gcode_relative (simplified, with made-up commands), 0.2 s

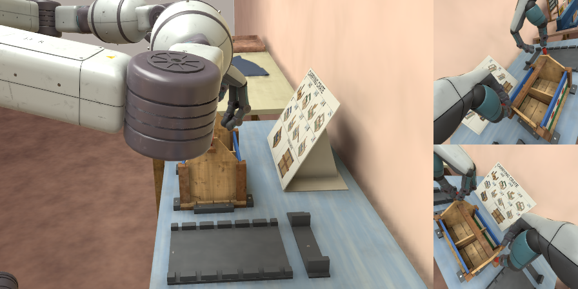R 679 -10 232, -17 -3 -99, 97 18 -17, 24, tips 21 36 153, 30 80 155, 6 81 154. L 720 224 211, 4 -4 -100, -70 71 -6, 0, tips 22 -47 153, 30 -64 154, 5 -70 154. Base. Camera 353 -1053 623, 27 88 -38, 95 -30 -3

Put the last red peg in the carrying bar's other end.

T1 G91 G1 X0.0 Y0.0 Z0.0 A0.0 B0.0 C0.0 S24.0
T2 G91 G1 X0.1 Y-0.6 Z0.8 A0.0 B0.0 C0.0 S0.9
T2 M100 (thumb) 0.0 3.6 1.0
T2 M100 (index) 0.1 -2.5 0.5
T2 M100 (middle) -0.1 -3.2 1.0
